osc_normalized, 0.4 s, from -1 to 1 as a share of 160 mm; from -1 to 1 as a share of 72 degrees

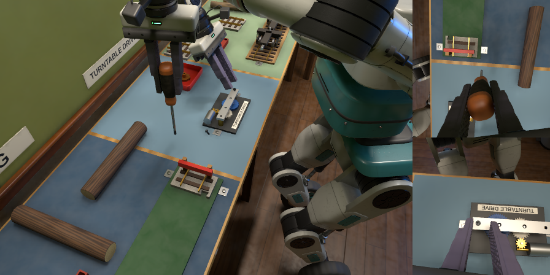R 367 -127 877, -46 20 -87, 46 89 -4, 26. L 520 119 1055, 0 0 -100, 98 -18 0, 29. Base. Camera 450 640 1455, -1 -68 -73, -100 3 -2

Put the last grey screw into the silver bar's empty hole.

[0.129, 0.244, 0.041, -0.216, -0.028, -0.404, 0.59, 0.000, 0.000, 0.000, 0.000, 0.000, 0.000, 1.00, 0.000, 0.000, 0.000]
